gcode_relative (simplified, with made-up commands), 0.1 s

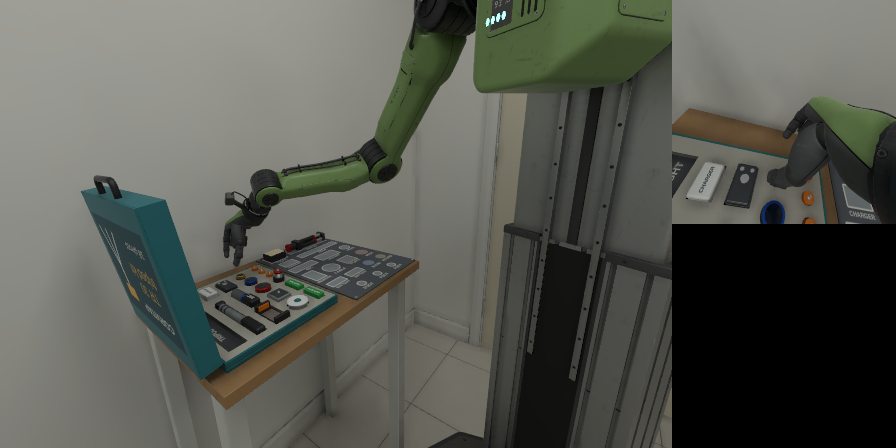R 478 -485 878, 29 5 -96, 25 -97 2, 35, tips 15 12 124, 15 81 125, 6 43 74, -10 40 66. Base. Camera 501 303 1159, -36 -89 -27, -92 39 -6

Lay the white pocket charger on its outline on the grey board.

G91 G1 X0.8 Y0.8 Z-0.1 A-0.1 B0.0 C0.2 S35.4
